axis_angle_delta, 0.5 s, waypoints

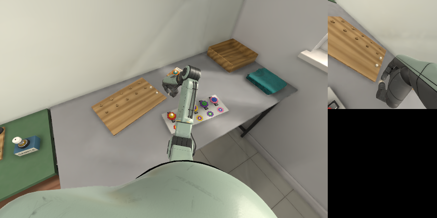R 672 249 57, 1 1 -100, 46 89 1, 1, tips 22 40 129, 24 67 132, 8 53 77, -13 50 70. Base. Head 24 54. Camera 97 30 741, 54 24 -81, 41 -91 0

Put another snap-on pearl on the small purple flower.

position: -1.0 -12.5 1.0; rotation: -0.04 0.12 0.99 5.4; gripper: 0.0; thumb: 0.1 0.7 -0.3; index: 0.1 -0.7 -0.3; middle: 0.0 0.1 -0.2; ring: 0.0 0.1 -0.2
base: 0.0 0.0 0.0
